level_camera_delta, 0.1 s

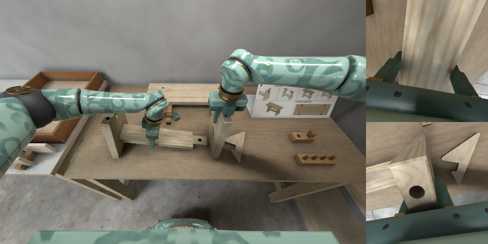R 141 397 321, 0 100 1, 100 0 -1, 28. L -132 513 318, -20 98 1, -1 0 -100, 80. Base. Head 0 52. Camera 1329, 0 79 61, 100 0 0

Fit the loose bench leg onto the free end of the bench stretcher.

R500498500500500500490 L497495500500500496490 B500500500
